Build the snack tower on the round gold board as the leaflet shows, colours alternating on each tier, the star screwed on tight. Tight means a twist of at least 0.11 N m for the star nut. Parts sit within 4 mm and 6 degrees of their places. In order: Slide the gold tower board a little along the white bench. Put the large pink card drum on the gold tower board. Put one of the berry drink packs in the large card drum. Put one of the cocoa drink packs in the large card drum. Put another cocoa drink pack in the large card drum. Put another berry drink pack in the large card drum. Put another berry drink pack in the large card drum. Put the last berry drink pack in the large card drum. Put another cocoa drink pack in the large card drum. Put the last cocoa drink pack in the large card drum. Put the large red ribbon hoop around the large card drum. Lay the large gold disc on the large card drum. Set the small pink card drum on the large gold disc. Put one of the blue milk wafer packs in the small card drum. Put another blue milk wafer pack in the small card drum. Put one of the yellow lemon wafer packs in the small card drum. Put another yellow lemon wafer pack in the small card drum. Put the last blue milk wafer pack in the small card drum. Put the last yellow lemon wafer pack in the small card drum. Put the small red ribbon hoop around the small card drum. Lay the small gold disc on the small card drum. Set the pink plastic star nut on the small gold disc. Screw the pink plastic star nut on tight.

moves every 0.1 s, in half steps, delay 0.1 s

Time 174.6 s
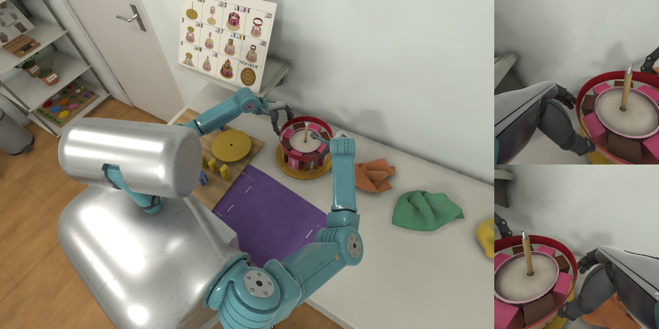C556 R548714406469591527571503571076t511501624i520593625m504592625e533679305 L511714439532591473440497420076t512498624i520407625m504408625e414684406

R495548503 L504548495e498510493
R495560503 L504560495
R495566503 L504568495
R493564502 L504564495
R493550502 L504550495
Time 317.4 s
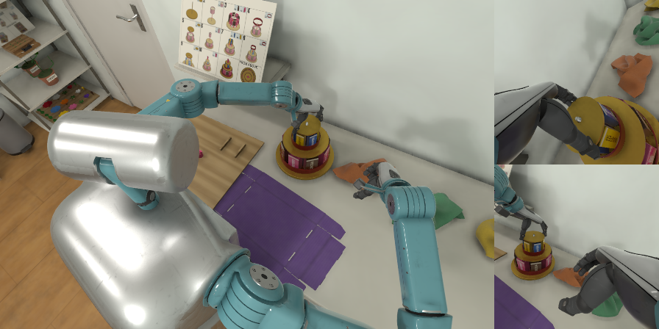C556 R556673344466591525558500581061t515509624i521585625m504585625e550654243 L530696422498600505411501453093t514507624i521398625m504401626e437642410

L500506500
hold
hold
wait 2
Lt501493502i499505501m500503500
Lt500498500i500502500m500501500
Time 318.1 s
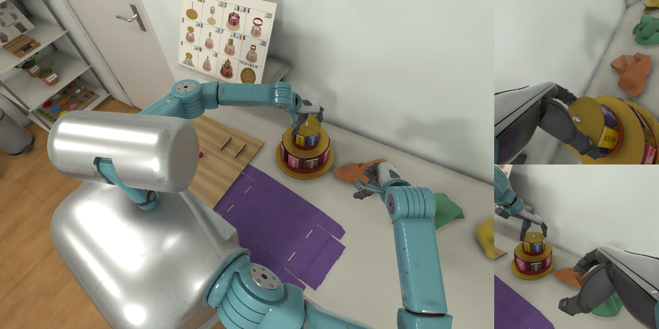C556 R556673344466591525558500581061t515509624i521585625m504585625e550654243 L530697422498600505411501454093t514507624i521398625m504401626e437642410

Lt500501500i500499500m500499500
Li500498500m500498500
Lt500501500i500498500m500498500
Li500499499m500497500
Lt500505498i500495498m500493499
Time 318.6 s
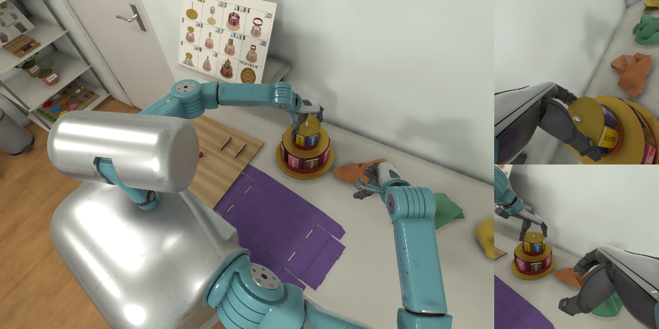C556 R556673344466591525558500581061t515509624i521585625m504585625e550654243 L530697422498600505411501453096t515510624i521396625m504399626e437642410

Lt500509496i500492496m500490497
hold
Lt500504498
Lm500498499
hold
R496500502 L500496500
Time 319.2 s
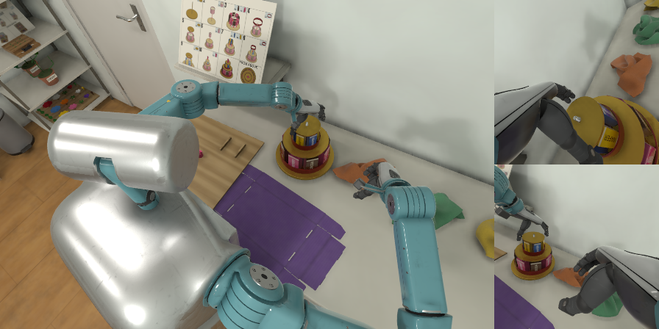C556 R556673344466591525558500581061t515509624i521585625m504585625e550654243 L530697422498600505411501453096t515518620i522388621m504388623e437642410

R474500512500496500500 L498474499
R446500525500490500500 L492450501498500499500e487470513
R417500538500484500500 L459452505e459470531
R401500545500482500500 L423472509497498500500e426482545
R394500550500480500500 L400498511e405498549
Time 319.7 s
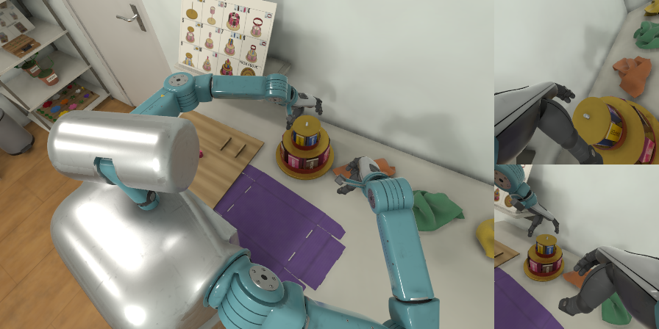C556 R543673350464591522551500586061t515509624i521585625m504585625e551657249 L525689422499600505412501453096t515518620i522388621m504388623e433638413

R395502548499480502500 L392518512e399506544
R403502545499482502500 L390530510
R413500539500484500500 L391532509497498500500
R436500527502488501500 L391530509
R460500517502492501500 L392530512
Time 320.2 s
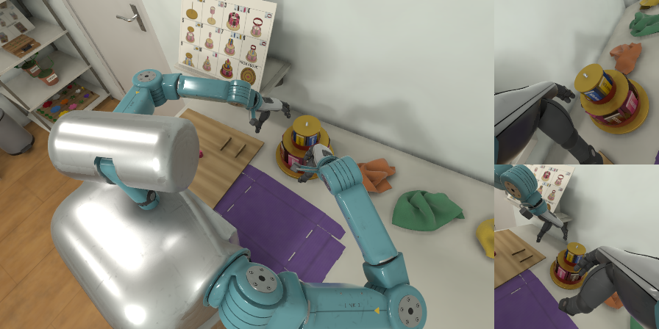C556 R517673361461591516537500593061t515509624i521585625m504585625e551665269 L496694425499600503412501452096t515518620i522388621m504388623e406639423

R481500507 L393530510
L393530510497498500500e394500493
L393528510e395494486
L391530509
L393530510
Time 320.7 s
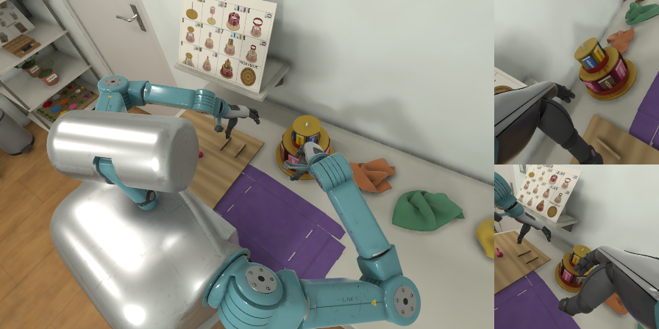C556 R513673362460590515535500594061t515509624i521585625m504585625e550666273 L467702427500600503413501451096t515518620i522388621m504388623e377641423

L392530512497500500500
L393528510497498500500
L393528510
L393528510
L393530510497498500500
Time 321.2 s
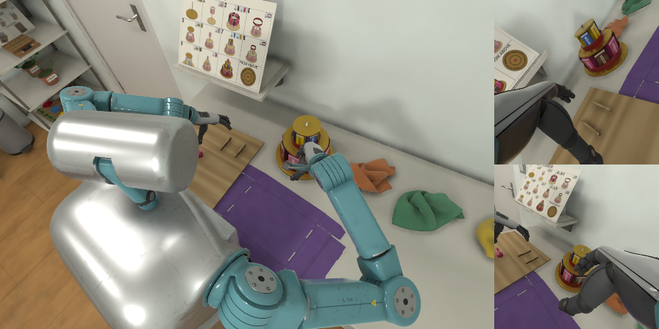C556 R513674362460590515535500594061t515509624i521585625m504585625e550666273 L439709430500600502413501450096t515518620i522388621m504388623e351638412

L400532511
L411532510
L444536505
L477536502
L496524502
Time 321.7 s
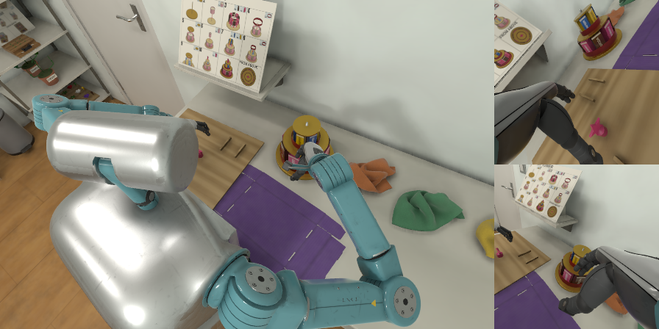C556 R513673362460590515535500594061t515509624i521585625m504585625e550666273 L417718432500600500414500450096t515518620i522388621m504388623e337633400

hold
hold
R500500500
L500500500
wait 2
L500502500t501496502i500503502m500504502
